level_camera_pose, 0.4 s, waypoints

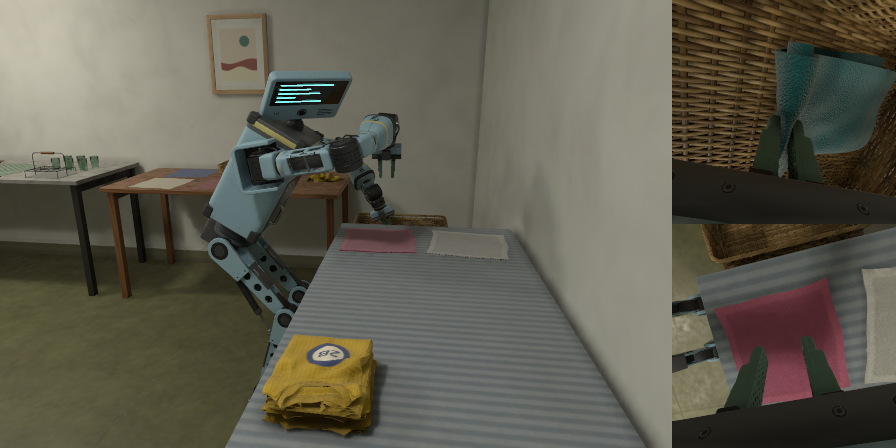R 194 354 1843, 4 97 24, 99 0 -15, 35. L 262 716 2264, 41 91 -6, 90 -41 -14, 9. Base. Camera 1388, 0 29 96, 100 1 0
R548589711504597524599500485035 L565679816541591494590459486009 B500500500

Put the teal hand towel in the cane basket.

L564682816542590493589457486006
